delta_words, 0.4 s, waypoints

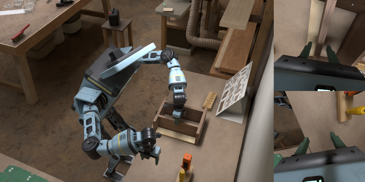R 6 1270 820, 1 100 2, 91 0 -42, 72. L 206 1403 1206, 1 100 0, 40 0 92, 50. Base. Camera 2312, -3 68 73, 100 5 0

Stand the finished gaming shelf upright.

R right 0 L down 48 tipaway 0 B500500500
